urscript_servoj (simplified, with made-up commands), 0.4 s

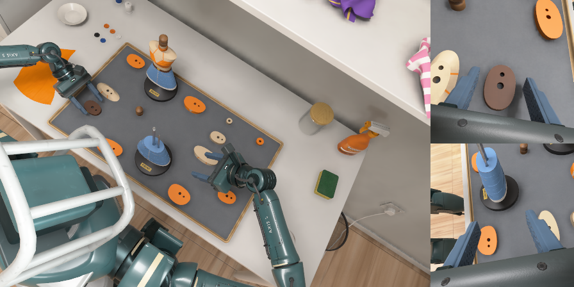R joints 119 76 -115 123 -47 59 -54, 362 -178 194, 0 71 -70, 100 -2 -1, 63. L joints 95 75 -119 102 -44 60 -93, 383 271 35, -9 -70 -71, -99 12 0, 61. Torso joints 328. Base. Camera 60 -212 1074, 40 4 -92, 51 -84 18
right: servoj([2.0729, 1.3236, -1.9988, 2.1396, -0.8165, 1.0276, -0.9401])
right: rq_move(110)
left: servoj([1.6615, 1.3097, -2.0707, 1.7766, -0.7617, 1.0418, -1.6296])
left: rq_move(115)
set_torso([0.328])
set_base([0.000, 0.000, 0.0000])

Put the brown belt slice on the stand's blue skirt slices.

right: servoj([2.0759, 1.3234, -1.9967, 2.1391, -0.8142, 1.0308, -0.9375])
left: servoj([1.6616, 1.2970, -2.1036, 1.7661, -0.7500, 1.0165, -1.6566])
set_torso([0.327])
set_base([0.000, 0.000, 0.0001])
